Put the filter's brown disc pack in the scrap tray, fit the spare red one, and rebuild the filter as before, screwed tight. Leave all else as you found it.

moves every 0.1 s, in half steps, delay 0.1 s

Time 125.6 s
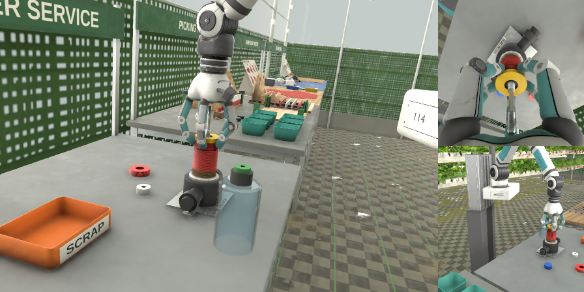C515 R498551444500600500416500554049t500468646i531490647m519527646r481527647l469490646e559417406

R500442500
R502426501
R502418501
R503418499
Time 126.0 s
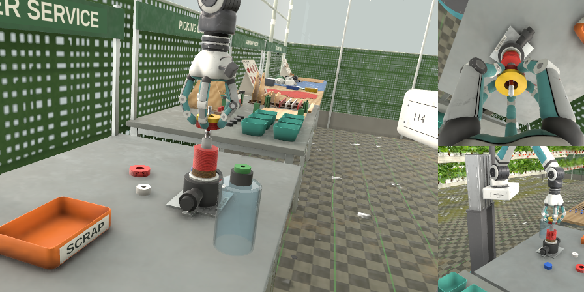C515 R498538444500600500416500554049t500468646i531490647m519527646r481527647l469490646e565412403

R502422501
R505440508500498500500
R512462519500496500500
R521488534500494500500
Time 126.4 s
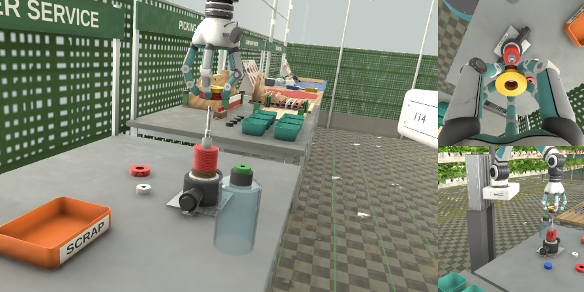C515 R499523445500600500415500553049t500468646i531490647m519527646r481527647l469490646e571407399

R529508549500494500500
R534532562500494500500
R540550571500492500500
R542562571500490500500
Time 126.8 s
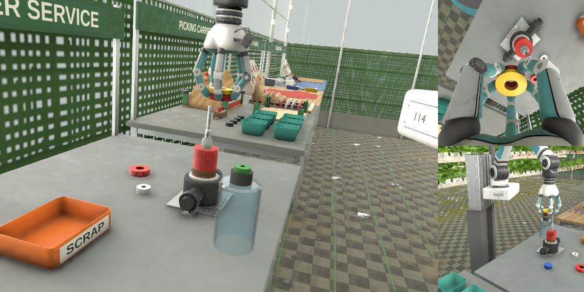C515 R505527457500600500413500549049t500468646i531490647m519527646r481527647l469490646e572408403

R539568568500490500500
R536574563502492501500
R536576558502492501500
R533578555502490501500
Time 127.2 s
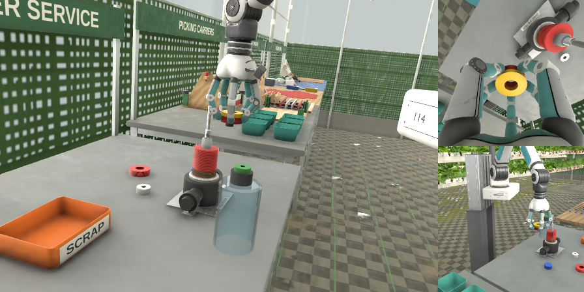C515 R513544472500600499410500543049t500468646i531490647m519527646r481527647l469490646e569415415

R530582550500490500500
R526588544501490498500
R524592539503490499500
R517588528502492501500r510482492l517506493
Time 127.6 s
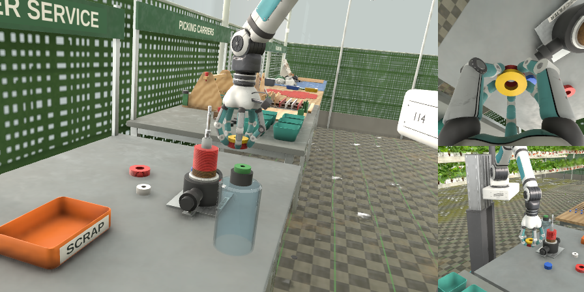C515 R519563483501600499406501535049t500468646i531490647m519527646r481527647l469490646e565426427

R511582515502494501500
R508568507502496501500
R504554501
R501536498
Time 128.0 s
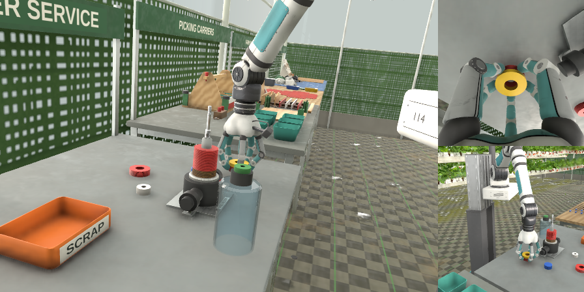C515 R522581487501600500405501531049t500468646i531490647m519527646r481527647l469490646e562438435

R501522496
R501508498
R503500499t500511495i483506492m491487493r510484492l515507493
R503498499500502500500t500505498i492503497m496494497r505493497l507503497
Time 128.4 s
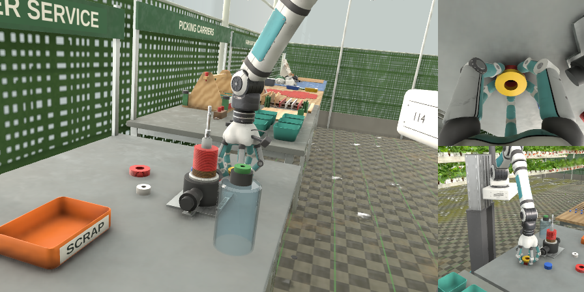C515 R521585486500600500405500532049t500468646i531490647m519527646r481526647l469490646e560442437

R503498499500504500500t500499500i500500501m500500501r500500501l500500501
R501498498500504500500i501500500m500501500r500501500l499500500
R501498498500504500500m500501500r499500500
Rt500500499i501500499m500500499r499500499l499500499
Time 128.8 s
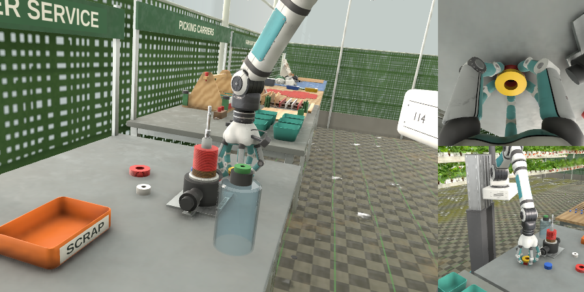C515 R521585486500600500406500534052t500466646i533489647m520528647r480528647l467489647e560442437

Rt500498500i502500500m501501500r499501500l499500500
Rt500494500i506498500m504504500r496505500l495498500
Rt500491500i508497500m506508500r494508499l492497500
Rt500493500m505506500r496506499l493498500
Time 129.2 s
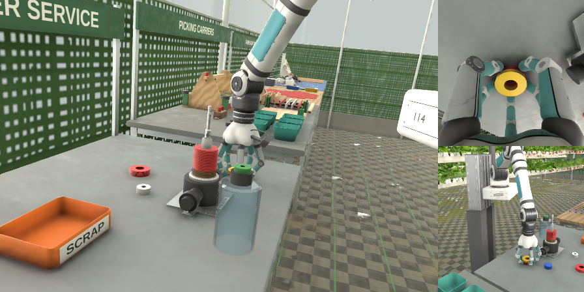C515 R521585486501600500406501535059t500463646i536488647m522530646r478530647l465488647e560442437

Ri504499500m503503500l496499500
Ri501500500
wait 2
R501482498499498502500t500497500i503499500m502503500r498502500l497499500
R501464496499496502500t500493500i506498500m504505500r496505500l494498500
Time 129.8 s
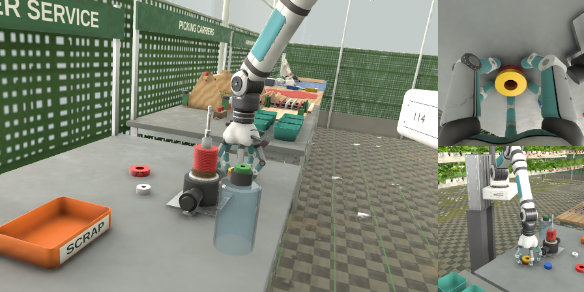C515 R521585486501600500406501535070t500457646i541487647m525535646r475535646l459487647e560442437

R502444494501494503500t500490500i509497500m505508500r494507500l491497500
R504432491503492503500t500489500i511497500m506509500r494509500l489497500
R510428480502492505500t500489500i511496500m507510500r493510500l488496500
R512432468502494507500t500489500i512496500m507510500r493510500l488496500
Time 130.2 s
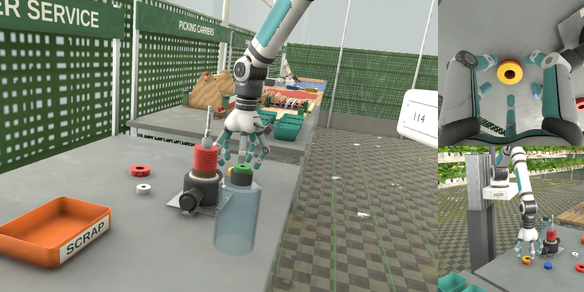C515 R521574485498600501405498530087t500448646i549484647m530541646r470541646l452484647e563434433

R516442457502494507500t500489500i512496500m507510500r493510500l488496500
R519452445502494507500t500489500i511496500m507509500r493509500l489497500
R518462436500494506500
R519470432502494507500l496499500
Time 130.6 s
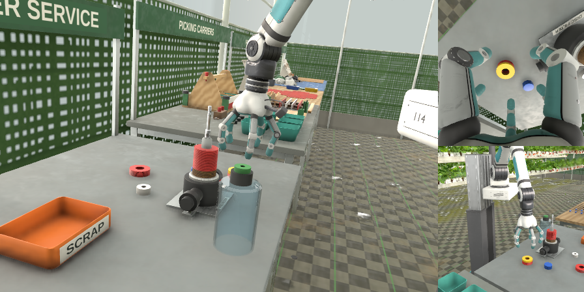C515 R524562476493600502404492526115t500434646i562480647m538553647r462553646l438480647e570421424

R518480430502494507500
R517486427500494506500
R513492426500494506500
R509498426501494509500
